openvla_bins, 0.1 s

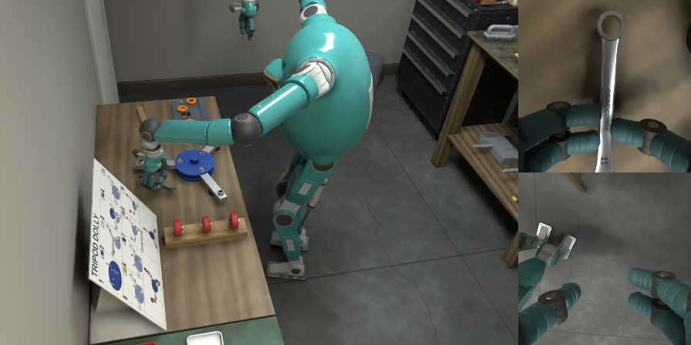R -51 -598 2163, -5 75 66, -35 -63 69, 40, tips 0 -29 145, 12 28 146, -12 28 146. L -342 45 1698, -4 75 66, 46 -58 68, 6, tips 0 13 129, 12 -10 131, -12 -10 131. Base. Camera 1187, 5 -75 -66

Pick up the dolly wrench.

128 128 128 128 128 128 80 128 128 128 128 128 128 128 128 128 128 124 124 128 128 128 0 128 128 128 128 128 128 128 128 128 128 128 128
